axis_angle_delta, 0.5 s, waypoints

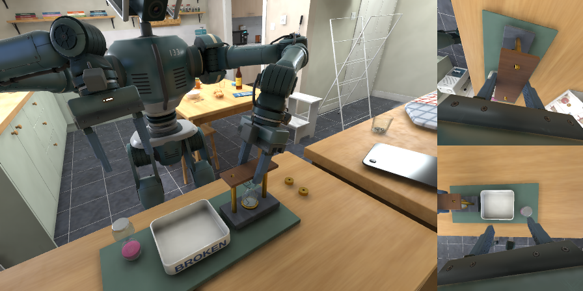R 487 -148 233, 30 9 -95, 30 -95 0, 70. L 531 93 134, 3 -34 -94, 100 9 0, 52. Base. Camera 875 -125 437, -80 34 -49, 42 90 -7

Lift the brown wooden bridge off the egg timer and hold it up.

right position: 0.0 0.0 0.0
left position: 0.0 0.0 1.9; rotation: -0.01 0.97 -0.26 0.1; gripper: 4.7
